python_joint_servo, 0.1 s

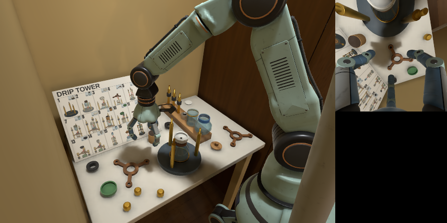R joints -15 15 111 -4 45 -85, 404 113 152, -1 -1 -100, -23 97 0, 81, tips 0 -48 147, 41 24 146, -42 24 147. Torso joints 217. Base. Camera 15 539 659, 48 -67 -56, -80 -60 4
arm.servo_j([-0.268, 0.261, 1.942, -0.071, 0.786, -1.489])
arm.gripper.move(0.081)
arm.move_thumb(0.000, -0.048, 0.147)
arm.move_index(0.041, 0.024, 0.146)
arm.move_middle(-0.042, 0.024, 0.147)
torso.move(0.217)
base.move(0.000, 0.000, 0.000)

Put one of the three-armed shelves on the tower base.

arm.servo_j([-0.327, 0.380, 1.889, -0.083, 0.709, -1.457])
arm.move_thumb(0.000, -0.049, 0.147)
arm.move_middle(-0.042, 0.025, 0.147)
